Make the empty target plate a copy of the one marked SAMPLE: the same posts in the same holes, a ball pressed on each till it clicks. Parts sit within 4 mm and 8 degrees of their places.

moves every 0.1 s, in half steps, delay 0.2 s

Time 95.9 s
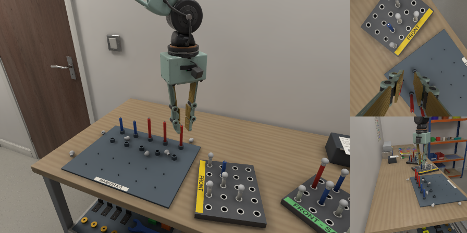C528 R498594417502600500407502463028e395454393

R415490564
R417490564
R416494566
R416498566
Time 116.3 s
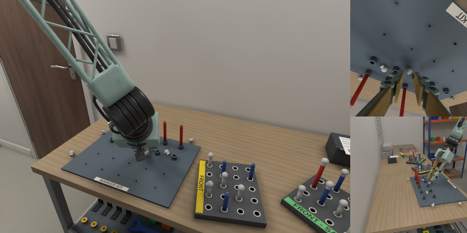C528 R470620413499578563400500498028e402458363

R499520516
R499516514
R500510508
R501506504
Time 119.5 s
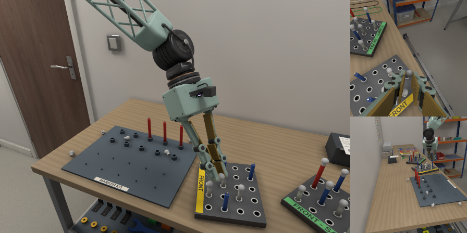C528 R525601362536580451419500441016e404461387

R500518498
R498510500
R500504500
hold
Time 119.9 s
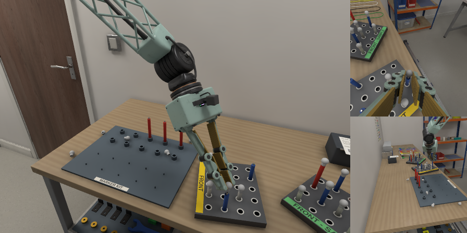C528 R527605360539577449420501440016e406463387

hold
hold
R500504500
R500510498
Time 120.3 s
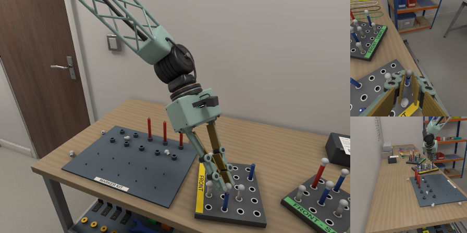C528 R528605360539577450420500440016e406463387

R502512498
R502510500
R500510500
R500510500
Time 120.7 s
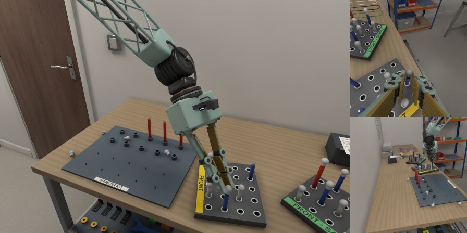C528 R528608360538577449420500440016e408465387

R500512500
R498514502
R498514500
hold
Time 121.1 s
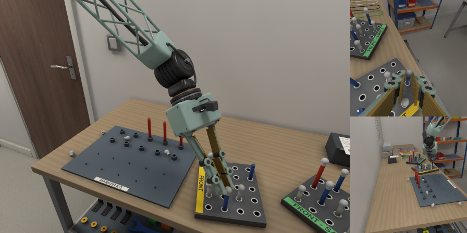C528 R528609360539577449420501440016e408465388

hold
R502502500500500500500
hold
R500502500
hold
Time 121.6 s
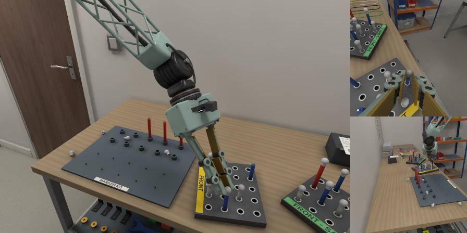C528 R528609360539576449420501440016e408465388

R500500500
hold
hold
hold
R500500500500500500511
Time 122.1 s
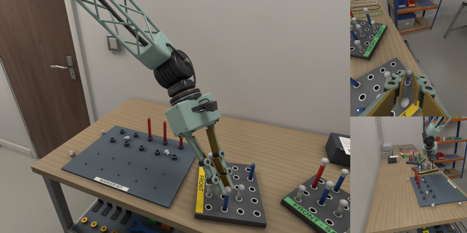C528 R528609360539577449420501440016e408465388

hold
hold
hold
hold
R495486505502500502500
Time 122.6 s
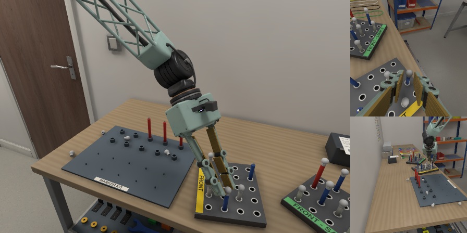C528 R528609360539577449420501440028e408465388

R485470511503498505500
R458464524506494511500
R429472534508488518500
R407484544513482527500
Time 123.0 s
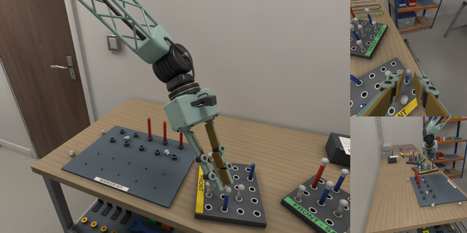C528 R523604362537579451422499438028e403460388

R392496546517480534500
R388506548519480537500
R387510550519478537500
R392514557520476541500
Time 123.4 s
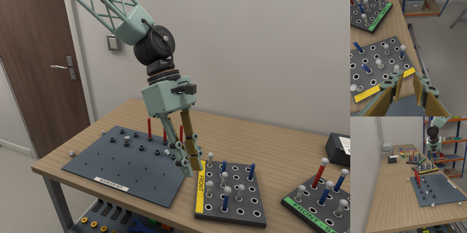C528 R501602372527589464433490426028e390449386

R399514562523474546500
R408516575524474550500
R414514586524472552500
R425516601524472552500
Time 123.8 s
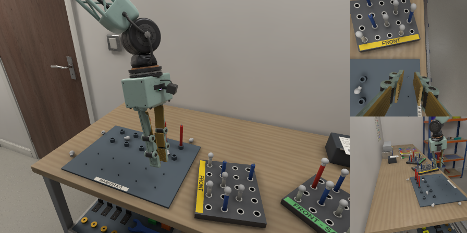C528 R481604384509597478451485414028e385446386

R434516607524472550500
R449516616524474548500
R458516622523476546500
R463518625521476543500
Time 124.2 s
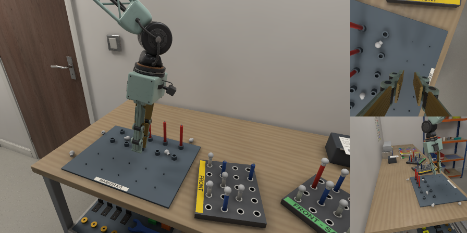C528 R465607406479597491477486404028e391451391

R464522621520478539500
R467526607518484532500
R468530591515488526500
R472534564511494517500
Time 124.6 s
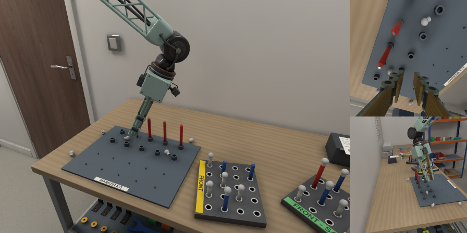C528 R457610432454589496497494400028e404465404

R478534536506498509500
R485526515
R491520504504502501500
hold
